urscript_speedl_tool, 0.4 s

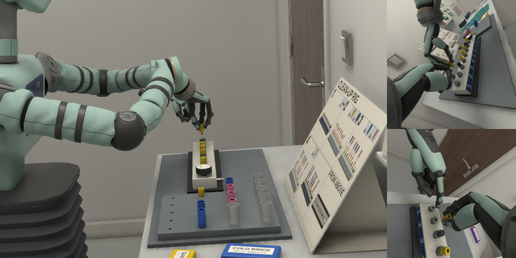R -11 460 1765, 5 100 4, 76 -6 64, 5, tips 13 28 104, 22 44 106, 5 47 105. L -51 481 1843, 17 97 -20, -62 26 74, 0, tips 28 -65 80, 24 -93 102, 5 -34 53. Base. Camera 576, -2 26 97, 100 7 0

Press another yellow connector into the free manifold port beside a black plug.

speedl(in_tool([0.014, 0.015, 0.025, 0.00, 0.00, 0.00]), a=5) # right
rq_move(255) # right
set_thumb([0.002, -0.008, 0.004]) # right
set_index([0.000, 0.000, 0.000]) # right
set_middle([0.001, 0.003, 0.003]) # right
speedl(in_tool([0.000, 0.000, 0.000, 0.00, 0.00, 0.00]), a=5) # left
rq_move(255) # left
set_thumb([0.000, 0.000, 0.000]) # left
set_index([0.000, 0.000, 0.000]) # left
set_middle([0.000, 0.000, 0.000]) # left
set_base([0.000, 0.000, 0.000])
